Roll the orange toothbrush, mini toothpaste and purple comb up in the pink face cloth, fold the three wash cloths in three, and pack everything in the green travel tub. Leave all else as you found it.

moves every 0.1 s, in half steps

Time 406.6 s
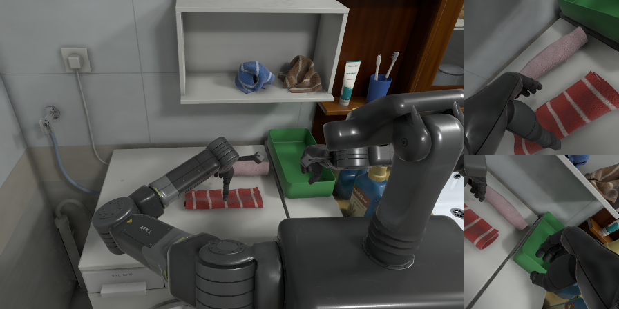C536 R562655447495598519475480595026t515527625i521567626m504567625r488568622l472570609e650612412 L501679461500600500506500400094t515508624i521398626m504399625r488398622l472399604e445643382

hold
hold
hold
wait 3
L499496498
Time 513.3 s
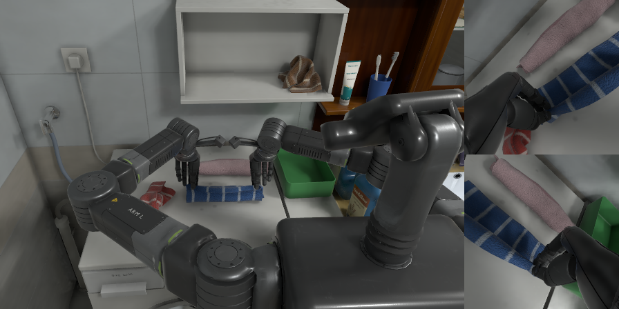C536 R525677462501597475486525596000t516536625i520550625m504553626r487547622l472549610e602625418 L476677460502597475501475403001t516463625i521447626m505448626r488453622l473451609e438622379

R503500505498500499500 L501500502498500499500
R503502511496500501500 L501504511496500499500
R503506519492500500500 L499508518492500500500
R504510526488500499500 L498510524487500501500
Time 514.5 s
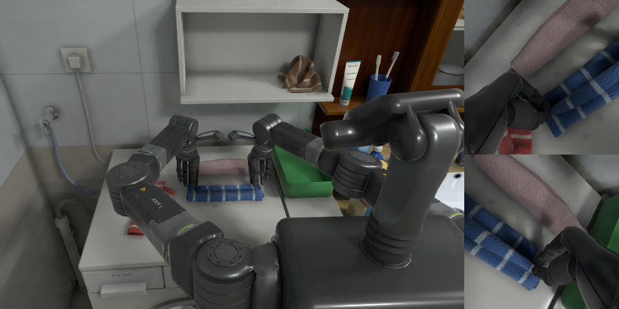C536 R525686474502591459486541590000t516535625i520549625m504552626r487547622l472549610e579626411 L475686470503591459500459409001t516463625i521447626m505448626r488453622l473451609e451626393

R505506495 L503504497506500502500
hold
R505498497
hold
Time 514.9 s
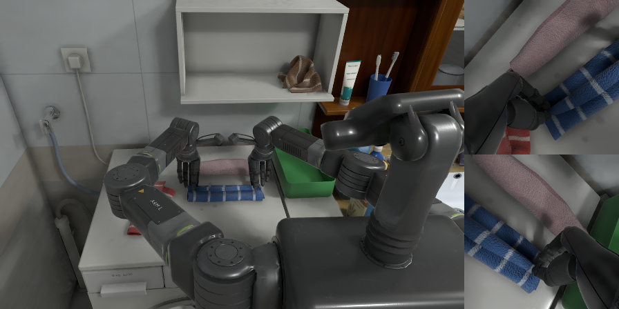C536 R525688474502592461486539591000t516535625i520549625m504552626r487547622l472549610e582627412 L475687470503592461500461408001t516463625i521447626m505448626r488453622l473451609e450626392

hold
L501498498
hold
hold
R505496495
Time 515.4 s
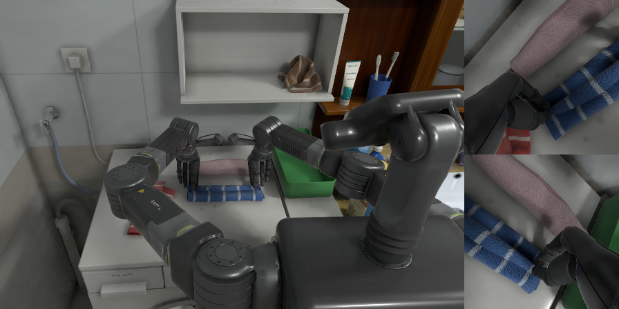C536 R525687474502592461486539591000t516535625i520549625m504552626r487547622l472549610e581627412 L475687470503592461500461408001t516463625i521447626m505448626r488453622l473451609e450627392

hold
hold
hold
R503496497506500502500t502526489i500488495m500493496r500502500l500502500 L501496498504500501500t502476491i499513495m500506496r500498500l499498500
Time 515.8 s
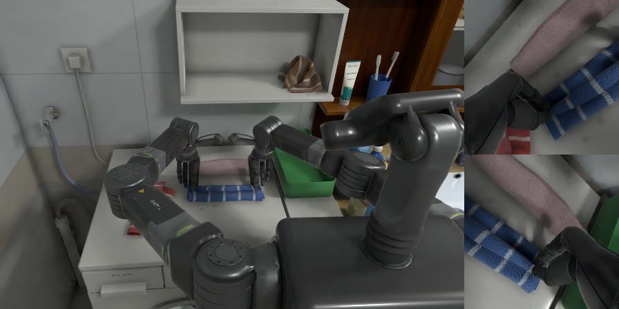C536 R525687474502592461486539591000t516535625i520549625m504552626r487547622l472549610e582627412 L475687470503592461500461408001t516463625i521447626m505448627r488453622l473451609e450627392

R503496495510500501500t501513495i501500499m500502498r500507500l498509501 L501494496510500501500t500489495i500500499m499497498r499492500l499495500
R506496493512500501500t499497498i500513500m500511499r499517500l499517500 L502494494512500501500t499505498i499490499m499490498r499483500l499484501
R504496493512500501500t499491499i500514500m500514500r500519500l500518500 L502496494512500501500t499511499i499487499m500490498r500485500l500482500
R502494494512500501500t499489500i499518499m500514500l501513499 L501496496512500501500t499514500i499485499m500487500r501491499l501487500e484496483
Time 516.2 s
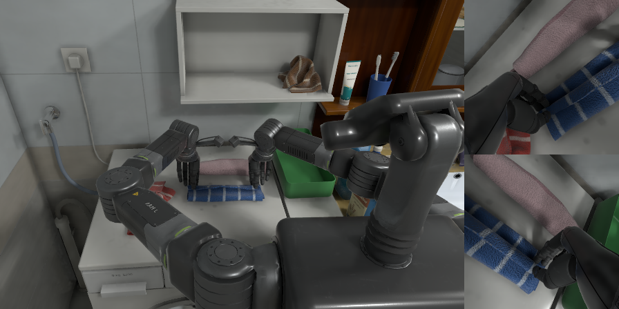C536 R526687473502595469486531594010t515534624i521557626m504561625r487561622l471563610e590629415 L475687470502595468501468405010t515465624i521440626m504440624r487439622l471438610e447627389

R500494494512500501500t500491501i500512499m500507500l501507499 L503494495512500501500t499509501i500492500m500492501r501493500l501493499
R502494492512500501500t500497500i499506500m500502500 L502494492512500501500t500503500l501497500
R503494490512500501500 L502494492513500499500i500501500l500498500
R503492490512500501500i500499500e521494506 L503492490513500499500
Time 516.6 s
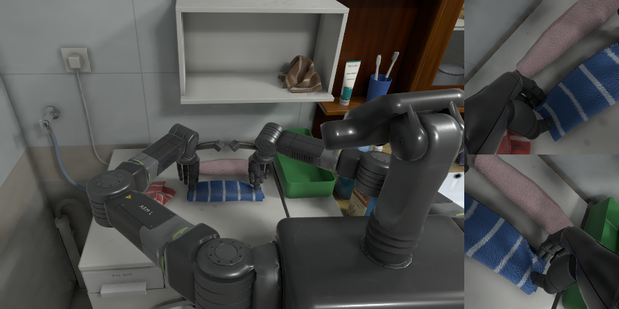C536 R526686473501597477486523596027t515526624i521568625m504568625r487568622l472570609e596629416 L475687470502597477501477403027t515474624i521432626m504432625r488433622l473431609e443626385

R503492488512500501500 L503492488512500501500i500501500
R504492486512500501500 L504492486512500501500
R504492485512500501500t500503500m500499500r500496500l500495500 L504492485512500501500
R503490482512500501500t500507499i500497500m500498500r500495500 L503490482512500501500
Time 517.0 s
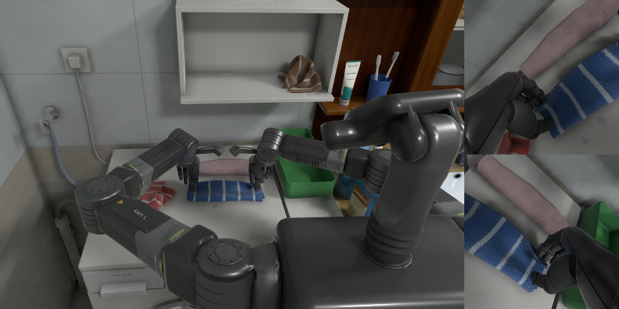C536 R526685471500599486486514598026t515526624i521568625m504568625r487567622l472569609e601628418 L475685468501599486501486401026t515474624i521433626m504432625r488432622l472430609e439626380

R503490482510500501500t501510498i500496499m500497499 L501490482510500501500
R501492488t500498501i500500501m500501500r500503500l500503500 L504492486506500500500
R503496495502500501500
L502498499
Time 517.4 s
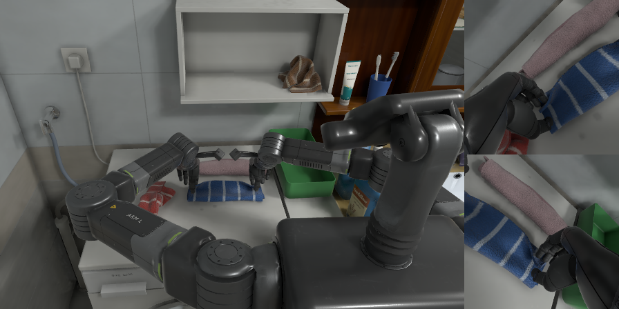C536 R526684468500600491486509599022t515529624i521567626m504567625r487566622l472568609e603628418 L475684465501600491501491400026t515474624i521433626m504432625r488432622l472430609e436626377

R502498499i500501500
Rt500499500
hold
hold
R501498498
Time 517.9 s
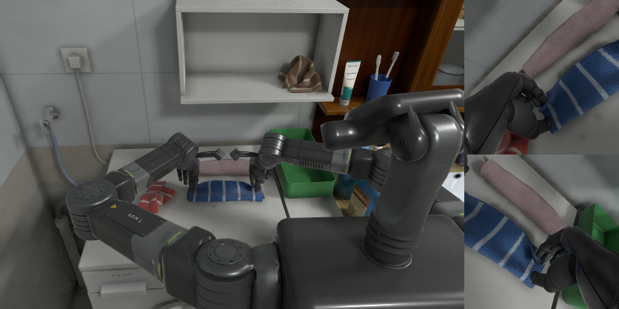C536 R526684468500600491486509599026t515527625i521568626m504568625r487568622l472569609e603628418 L475684465501600491501491400026t515474624i521433626m504432625r488432622l472430609e436626377

hold
R501498498
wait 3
R501498502502500501500 L501498502502500501500
R502498509 L502498509
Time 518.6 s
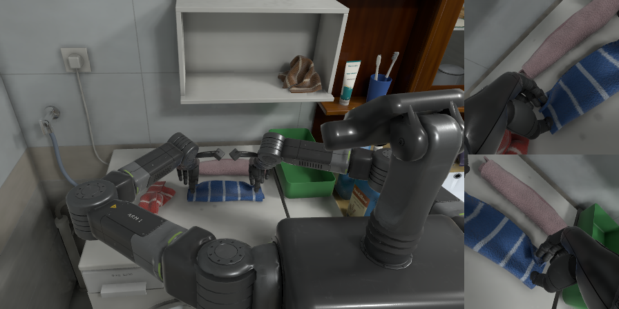C536 R525684469500600491486508599026t515527625i521568626m504568625r487568622l472569609e603628418 L475684466501600491501491400026t515474624i521433626m504432625r488432622l472430609e437626377

R502502517504500501500 L502500517504500501500
R500502523506500502500 L502502523506500502500
R501504527508500500500 L501504529508500500500
R500504531508500500500 L500504531508500500500
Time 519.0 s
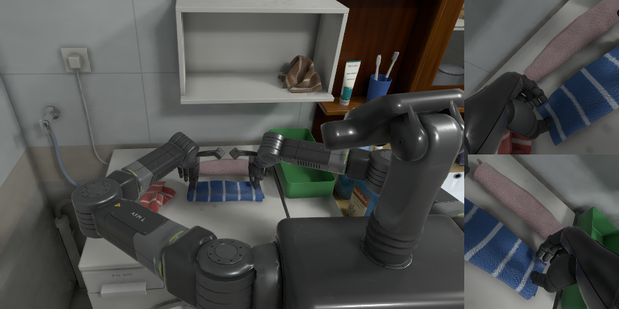C536 R525685474500600495486505599026t515527625i521568626m504568625r487568622l472569609e601629417 L475685471501600495501495400026t515474624i521433626m504432625r488432622l472430609e438627379

R500504531508500500500 L500504531508500500500
R501504529508500500500 L501502529508500500500
R501502527508500500500 L501500527508500500500e512500516
R500496525506500502500 L500496525506500502500
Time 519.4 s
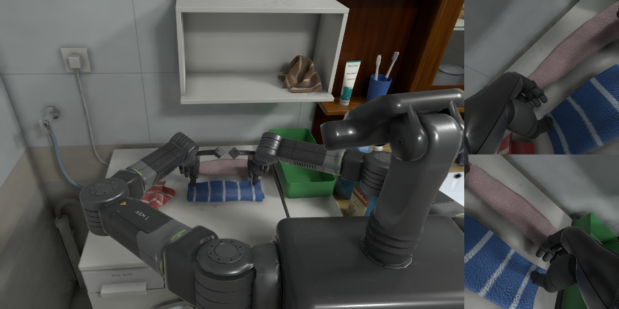C536 R525687481500600500486500599026t515527625i521568626m504568625r487568622l472569609e598630417 L474687478501600500501500400026t515474624i521433626m504432625r488432622l472430609e441628382

R502484517506500502500 L500484516506500502500
R502474507 L502474507
R502466501e497478503 L502466501504500501500
R502464499502500501500 L502464499
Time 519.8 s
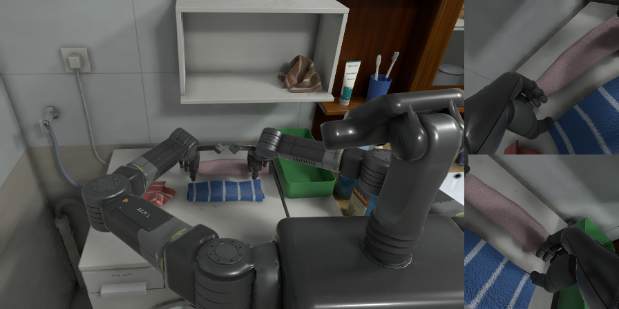C536 R525682484499600503486497599026t515527625i521568626m504568625r487568622l472569609e597627417 L474683481500600503501503400026t515474624i521433626m504432625r488432622l472430609e442627383

R502464499504500501500 L502464499502500501500
R502468499 L502466501502500499500
R502474499502500501500 L502474499
R502482499 L501482498502500501500
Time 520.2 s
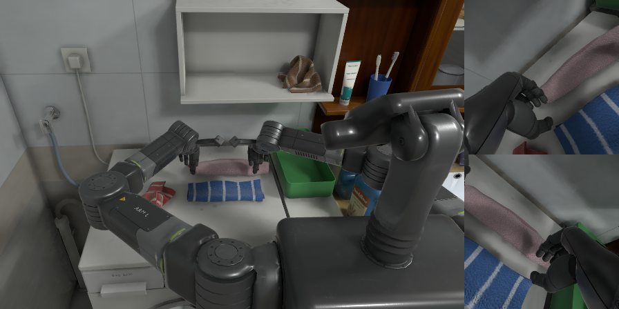C536 R524676484499600505486495599026t515527625i521568626m504568625r487568622l472569609e598624418 L474676481501600504501504400026t515474624i521433626m504432625r488432622l472430609e441625383

R502490499
L502494499
L502496499
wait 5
R504498499
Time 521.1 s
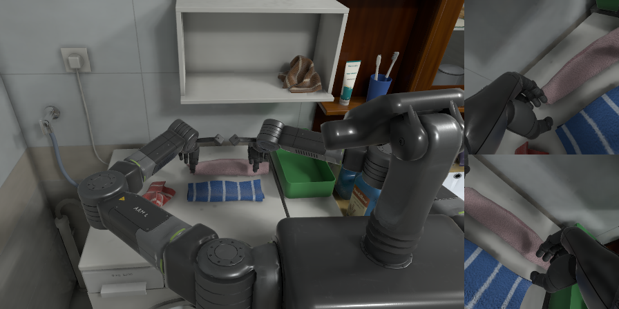C536 R525675484499600505486495599026t515527625i521568626m504568625r487568622l472569609e598624418 L474675481500600505501505400026t515474624i521433626m504432625r488432622l472430609e441625382

hold
hold
hold
R506494493502500501500t500495500i500505500m500505500r500505500l500505500 L501496496
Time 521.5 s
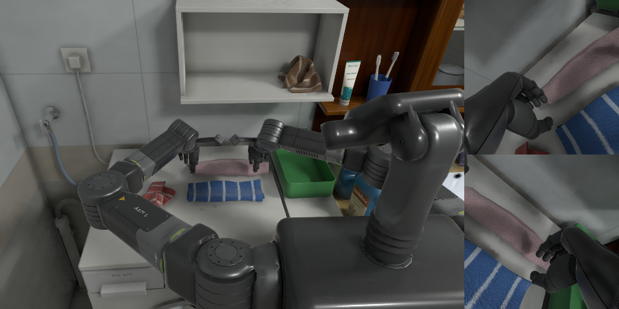C536 R525675484499600505486495599026t515527625i521568626m504568625r487568622l472569609e599624418 L474675481500600505501505400026t515474624i521433626m504432625r488432622l472430609e441625382

R509488488t500489500i500510500m500510500r500510500l501510500 L502492492
R518476480504500501500t500484500i500515500m500515500r500515500l501513500 L501488488
R525466474508500500500t500482500i500517500m500517500r500516500l501515500 L499484481502502501500
R536454466510500501500t500482500i500518500m500518500r500518500l500515498 L498482477
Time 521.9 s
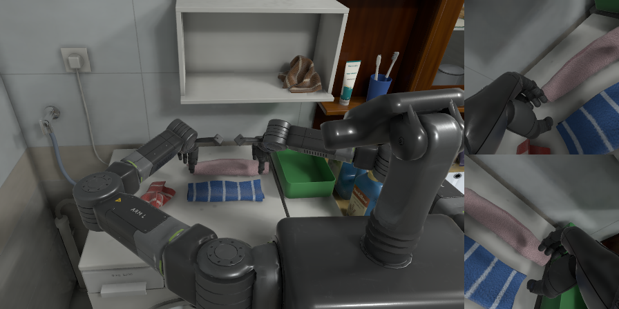C536 R529670480499600510486490599061t515509625i521585626m504585625r487585622l473586609e605622419 L473673478500600506500506400026t515474624i521433626m504432625r488432622l472430609e439624381

R542446459510500501500t500481500i500517500m500518500r500518500l500515496 L497480472500502500500
R545440454510500503500t500482498i500514499m500518499r500518499l500513495e565468502 L495478470500502500500
R547440454512500503500t500487498i500509499m500513500r500510499l500510495e562464500 L496476468502502501500
R543436462514500502500i500507499r500507499l499507496 L496476468502504501500
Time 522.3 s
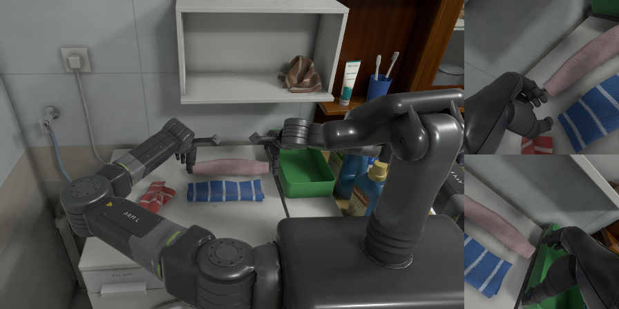C536 R538658472497598518486481597096t515489623i521602625m504605625r487604621l473601604e619616420 L472669472500600507499507400026t515474624i521433626m504432625r488432622l472430609e435623376

R541432471514500502500i500505499 L495476470
R538426481514502502500r500503500 L493478469500502500500
R534424488516502502500 L495478470502502499500
R533420494518502501500e531464492 L494480467
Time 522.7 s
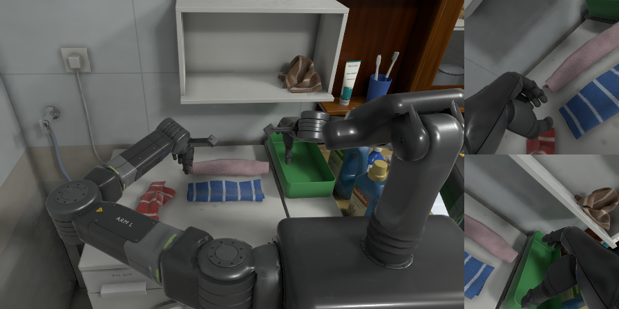C536 R545643469496595530488470594096t515488623i521606624m504607626r487607621l473601604e629610418 L471665466501600508497508400026t515474624i521433626m504432625r488432622l472430609e432621370

R533420494518502501500e532460490 L494482466500504500500
R533420494518502503500e528462489 L494484466
R533420494518502503500 L494484467500504500500
R532420496518502503500 L494486466500504500500
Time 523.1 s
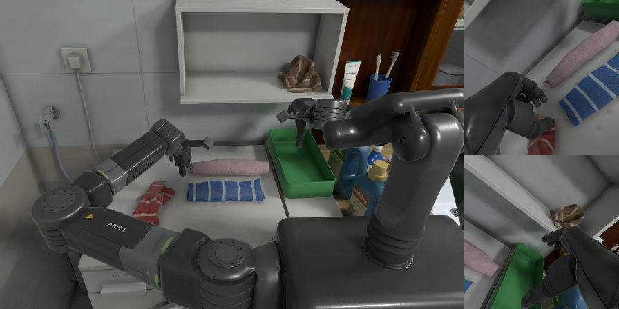C536 R552626469495590543490457590096t515488623i521606624m504607626r487607621l473601604e635602416 L469662459501600508494508400026t515474624i521433626m504432625r488432622l472430609e429620364

R532420496518502501500 L495490464500504500500
R529420501516500500500e522466485 L494490466500504500500
R527420509516500502500e516466486 L493490465500504500500e486492465
R523422516512500503500e511472488 L493490463500504500500
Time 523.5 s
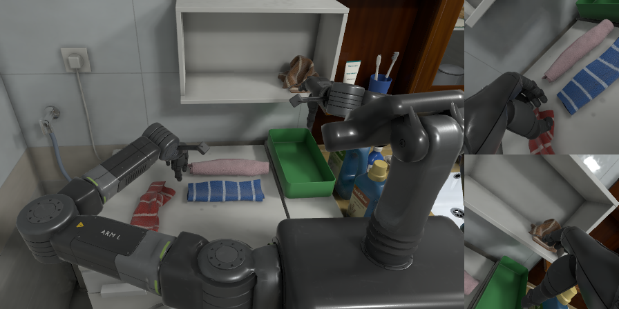C536 R557609470494584553491446584096t515487623i521606624m504607626r487607621l473601604e640595413 L468661452501600508491508401026t515474624i521433626m504432625r488432622l472430609e426619357

R519420523510500503500e504474491 L495488464500504500500
R515426531508500500500e496472493 L495492464500504500500
R513432538508500500500 L493492465500504500500
R510444548 L493490465500504500500
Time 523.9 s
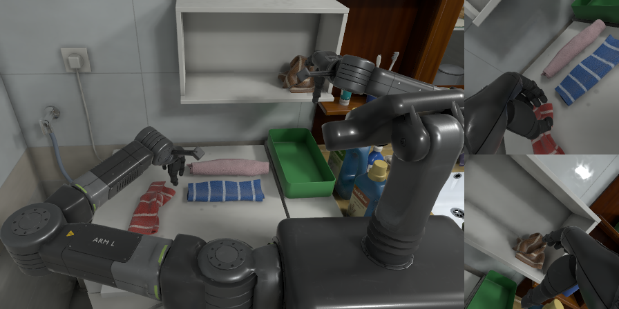C536 R559594478494581558491442581096t515487623i521606624m504607626r487607621l473601604e640590411 L466659445501600508489508401026t515474624i521433626m504432625r488432622l472430609e424617349

R510458556 L494492466498504499500
R508470556 L495492470
R506478547 L496492476500502500500
R504486532 L498494483
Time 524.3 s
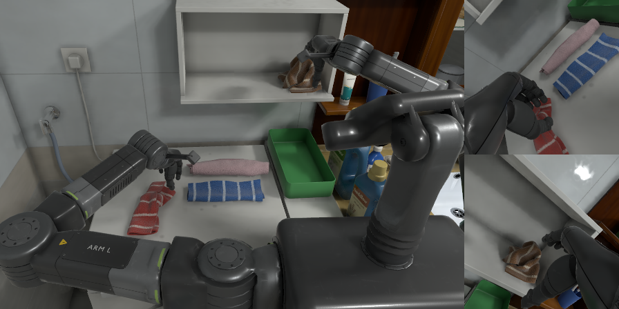C536 R560589489494582557491442581096t515487623i521606624m504607626r487607621l473601604e636589412 L465658439501600508487508401026t515474624i521433626m504432625r488432622l472430609e422617343

R503492519 L501494490500502500500
R502496507 L502496494
hold
hold
hold
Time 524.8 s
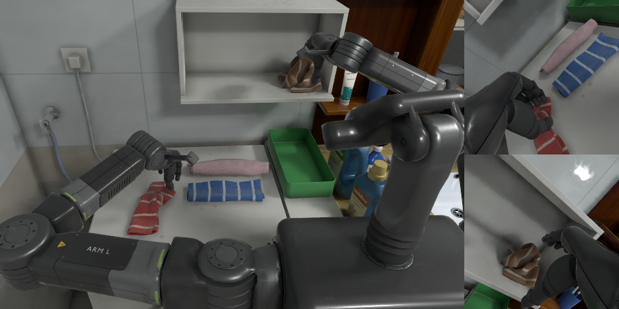C536 R560588491493581558491442581096t515487623i521606624m504607626r487607621l473601604e635589413 L464658438502600508486508401026t515474624i521433626m504432625r488432622l472430609e422616342

R503498505
R502500515
R501502527502500501500
R500504539504500501500e482502506
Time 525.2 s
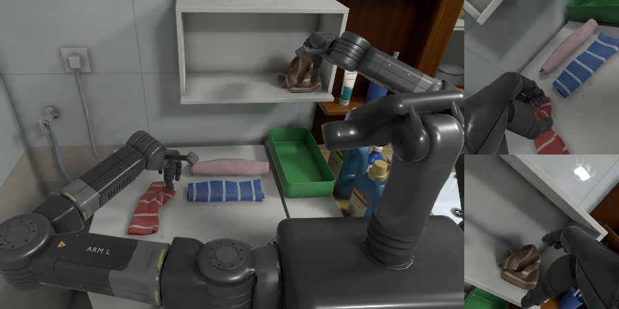C536 R560589496493581558491441580096t515487623i521606624m504607626r487607621l473601604e634590413 L464658438502600508486508401026t515474624i521433626m504432625r488432622l472430609e422616342

R501506546
R500506548504500501500
R502506550504500501500
R502506550504500501500
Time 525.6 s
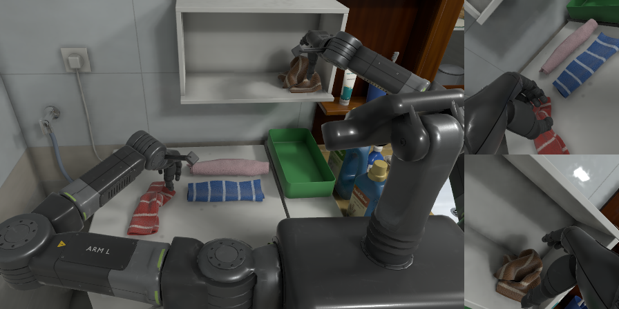C536 R559590507493580560491440579096t515487623i521606624m504607626r487607621l473601604e628591415 L464658438502600508486508401026t515474624i521433626m504432625r488432622l472430609e422616342

R502506550506500502500
R500506548
R500510548
R501514544
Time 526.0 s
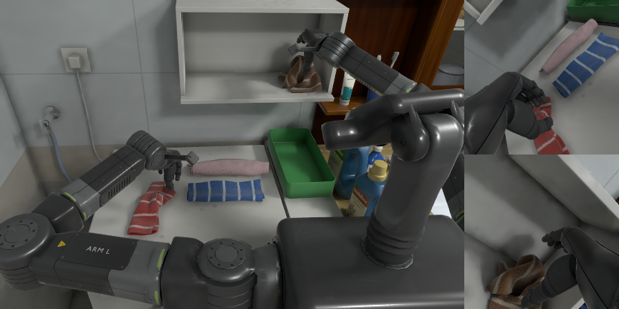C536 R559593518493579561491438578096t515487623i521606624m504607626r487607621l473601604e621594416 L464658438502600508486508401026t515474624i521433626m504432625r488432622l472430609e422616342

R502522542496502499500
R500528539492502498500
R501530537492500500500
R502528533492500500500
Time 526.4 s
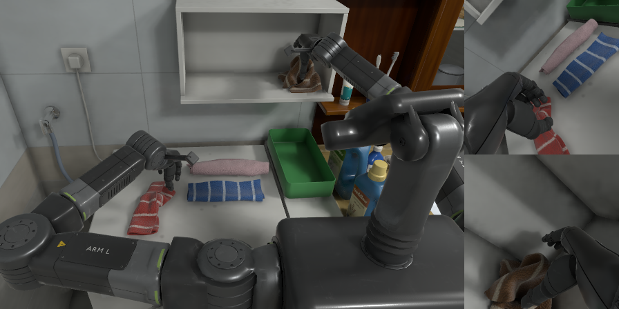C536 R559599526494582557491443582096t515487623i521606624m504607626r487607621l473601604e610596417 L464658438502600508486508401026t515474624i521433626m504432625r488432622l472430609e422616342

R502520523494500500500
R501512513496500499500
R505504505
R504500499
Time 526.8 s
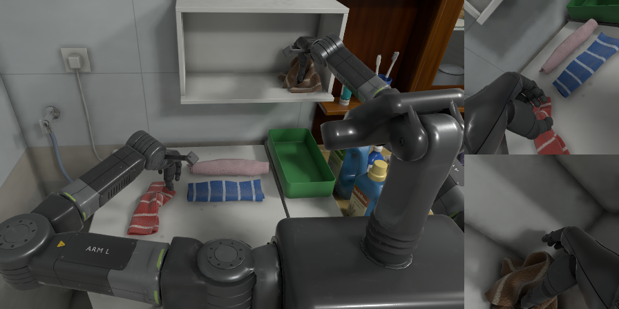C536 R558602529494584554491445583096t515487623i521606624m504607626r487607621l473601604e601596416 L464658438502600508486508401026t515474624i521433626m504432625r488432622l472430609e422616342

hold
hold
Rt500508502i500497501m500497500r500496500l500496502
R503500497t500510502i500495502m500495500r500494500l500495503
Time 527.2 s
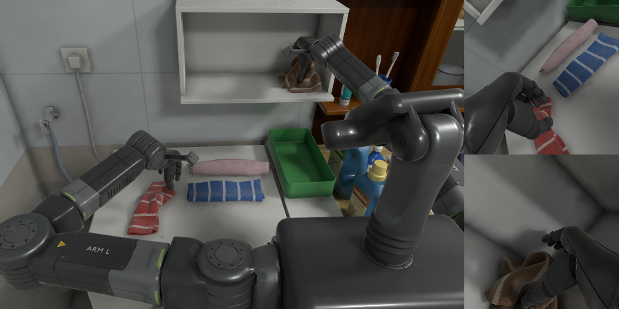C536 R558602529494584555491445583096t515491624i521605625m504605626r487605621l473598605e601596416 L464658438502600508486508401026t515474624i521433626m504432625r488432622l472430609e422616342

Rt500509501l500495503
R503500495498500501500t500505500i500495501m500496500r500494500l500495502
R503500495t500503500i500498500m500496500r500494500
Rt500504500i500500499m500496500r500494500l500495502
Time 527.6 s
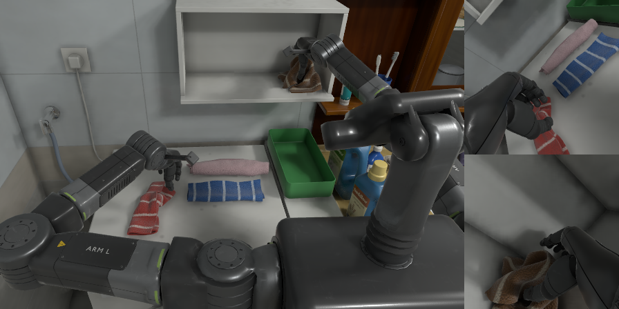C536 R558603529494584554491446584084t515499625i521596627m504600626r487597621l473590609e602597416 L464658438502600508486508401026t515474624i521433626m504432625r488432622l472430609e422616342

R503500497t500505500m500496500r500494500l499495501
Ri500504498m500495500r500494500
R503500497498500499500t500504500i500504498r500494500l500497500
R503500497t500504500i500509498m500495500r500494500l500497499
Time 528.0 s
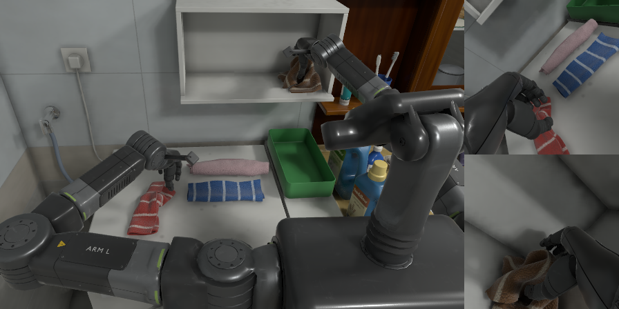C536 R558603529494585553491447584076t515504624i521595627m504594625r487590621l472586610e601597416 L464658438502600508486508401026t515474624i521433626m504432625r488432622l472430609e422616342

R502500494t500504500m500495500r500494500l500496500
R503500495t500504500m500495500r500495500l500496500
R505500497t500504500m500495500r500495500l500495500
R503500497498500499500t500504500m500495500r500495500
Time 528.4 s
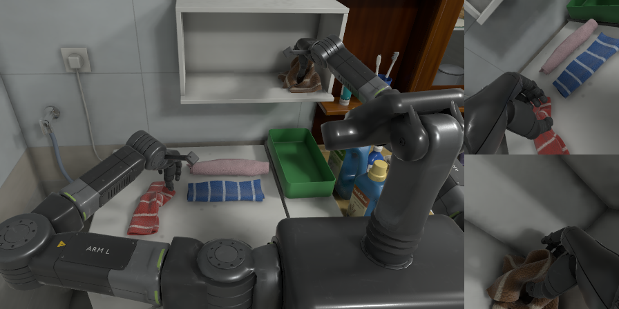C536 R559604529494585553491447584073t515508625i521602626m504589625r487584621l472581609e602597416 L464658438502600508486508401026t515474624i521433626m504432625r488432622l472430609e422616342

R501500496t500504500m500495500r500495500l500496500
R501500496t500504500m500495500r500495500l500495500
R503500495t500504500m500495500r500495500l500495500
Rm500495500r500495500l500495500
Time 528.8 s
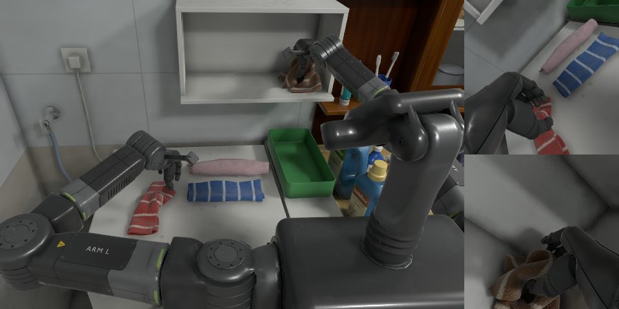C536 R558604529494585552490448585064t515513625i521602625m504582626r487578621l472574609e601597416 L464658438502600508486508401026t515474624i521433626m504432625r488432622l472430609e422616342

R505500497498500499500t500503500m500495500r500495500l500495500
Rt500503500m500495500r500495500l500495500
R501500496t500504500m500495500r500495500l500495500
Rt500504500m500495500r500495500l500495500
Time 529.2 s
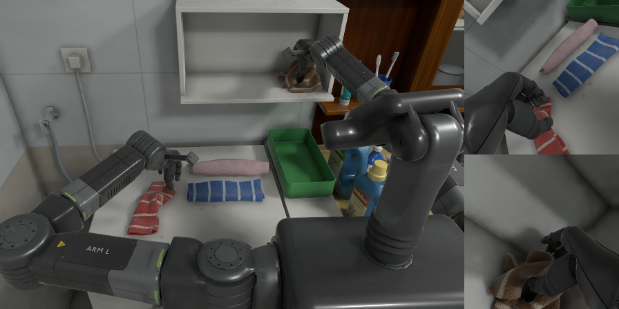C536 R558605529495586551490449585058t515516625i521602625m504576626r487571621l472568609e601597416 L464658438502600508486508401026t515474624i521433626m504432625r488432622l472430609e422616342

Rt500504500m500495500r500496500l500495500
R503500497498500501500t500504500m500495500r500495500l500495500
Rt500504500m500494500r500496500l500495500
R502500494t500504500m500494500r500496500l500495500
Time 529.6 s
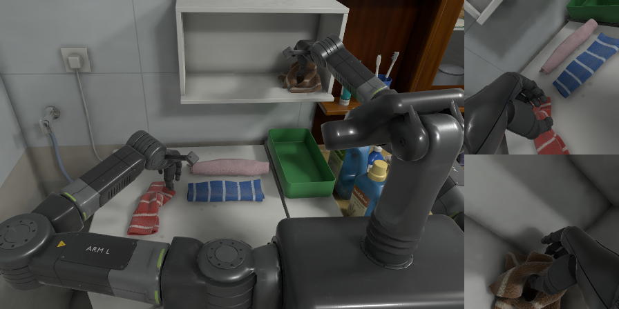C536 R558605529494586550491450586051t515520625i521602625m504571626r487567621l472563609e600597416 L464658438502600508486508401026t515474624i521433626m504432625r488432622l472430609e422616342

Rt500504500m500494500r500495500l500494500
R505500497t500504500m500494500l500494500
R505500497498500499500t500504500m500494500r500496500l500494500
Rt500504500m500494500r500495500l501494500
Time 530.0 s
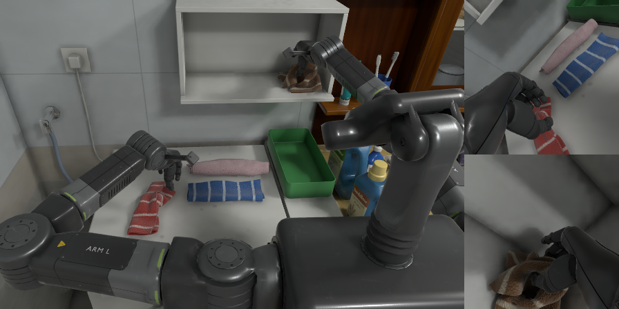C536 R559606528494587549490450586042t515525625i521602625m504563626r487561621l472555609e600597416 L464658438502600508486508401026t515474624i521433626m504432625r488432622l472430609e422616342

Rt500505500m500494500l501494500
R501498496t500505500m500494500r500495500l501495500
Rt500505500m500494500r500495500
Rt500505500m500494500r500495500
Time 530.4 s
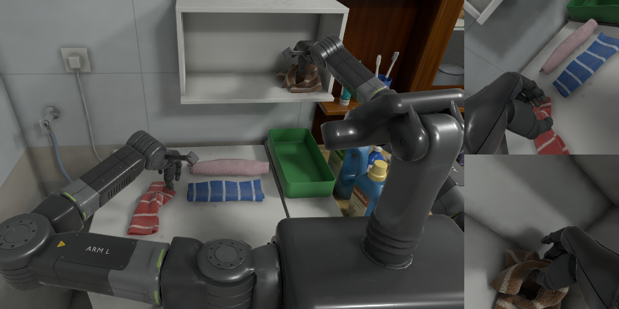C536 R558606528495587549490450586034t515530625i521602625m504556626r487555622l473549610e600597416 L464658438502600508486508401026t515474624i521433626m504432625r488432622l472430609e422616342

Rt500506499m500494499r500495500
Rt500506499m500493499r500495500
Rt500507500m500492499r500495500
Rt500502500r500495500
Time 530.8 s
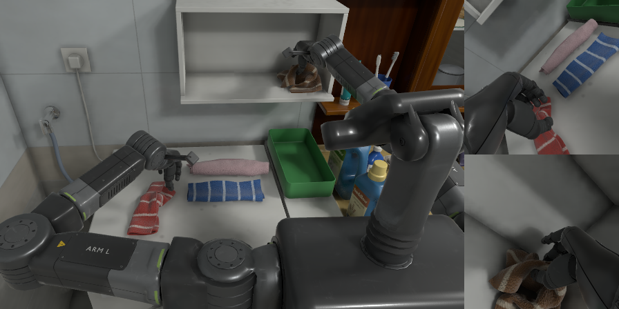C536 R558606528495587549490450586032t515530626i521602625m504553627r487550622l473549609e600597416 L464658438502600508486508401026t515474624i521433626m504432625r488432622l472430609e422616342

Rt500509498i500498501m500495498r500517500l498514501
Rt501519494i500492502m501492496r500520500l500522500
Rt502527490i500488502m501491494
Ri500489502
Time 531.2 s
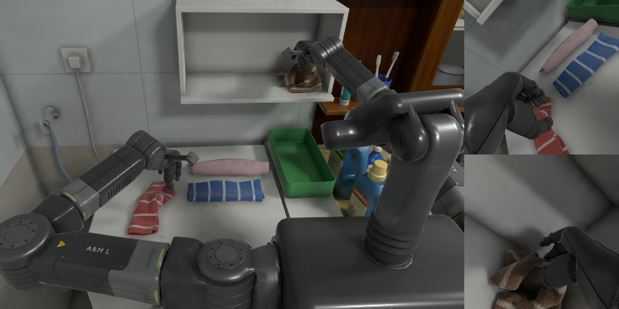C536 R558606528495587549490450586022t516536624i521593627m503554627r487568622l473569610e600597416 L464658438502600508486508401026t515474624i521433626m504432625r488432622l472430609e422616342

hold
hold
hold
hold
R502490492502500501500
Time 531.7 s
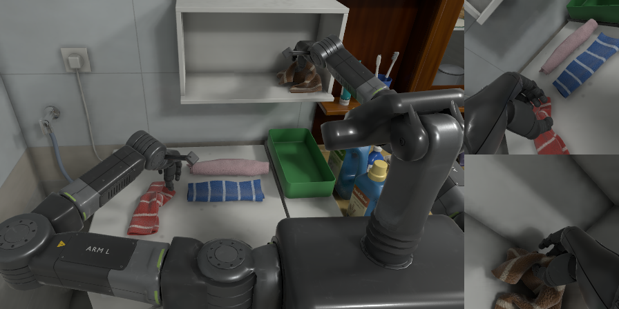C536 R558606528495587549490450586017t518540623i521589628m503556628r487569622l473571609e600597416 L464658438502600508486508401026t515474624i521433626m504432625r488432622l472430609e422616342

R501480488
R502470486504500501500
R500466484506500502500
R498464483506500502500
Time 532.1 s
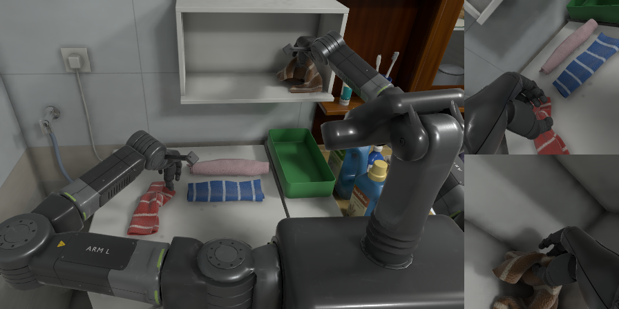C536 R558601526494585552490448585017t518540623i521589628m503556628r487569622l473571609e604596416 L464658438502600508486508401026t515474624i521433626m504432625r488432622l472430609e422616342

R500464484e510480494
R498468485504500501500
R499476487
R502488492
